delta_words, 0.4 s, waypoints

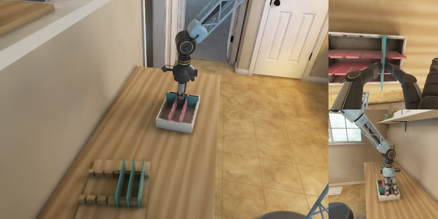R 101 673 1035, 2 100 8, 25 -9 96, 0, tips 0 -12 175, 30 125 157, 0 10 177, -30 126 155. Base. Camera 757, 1 60 80, 100 -2 0

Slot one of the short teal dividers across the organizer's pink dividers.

R down 7 away 1 tipaway 0 open 1t500516492i500500499m500473485r500500500 B500500500
